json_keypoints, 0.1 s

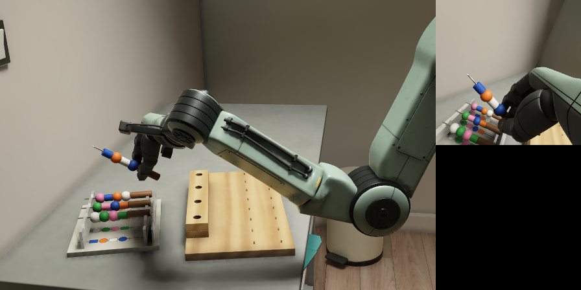R 631 -220 145, 35 -32 -88, -2 -94 33, 9, tips 20 41 148, 31 69 149, 8 70 149, -14 51 67. Camera 587 813 567, -10 -93 -35, -99 12 -5
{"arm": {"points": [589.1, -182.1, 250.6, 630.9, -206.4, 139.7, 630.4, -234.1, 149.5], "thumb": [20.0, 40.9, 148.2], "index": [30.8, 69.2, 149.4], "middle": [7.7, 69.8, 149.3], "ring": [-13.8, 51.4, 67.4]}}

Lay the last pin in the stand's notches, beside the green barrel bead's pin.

{"arm": {"points": [618.3, -155.7, 241.2, 644.6, -194.3, 130.2, 643.6, -212.6, 138.2], "thumb": [20.6, 51.2, 145.5], "index": [29.8, 63.6, 147.5], "middle": [7.4, 65.0, 147.2], "ring": [-13.7, 51.0, 67.6]}}
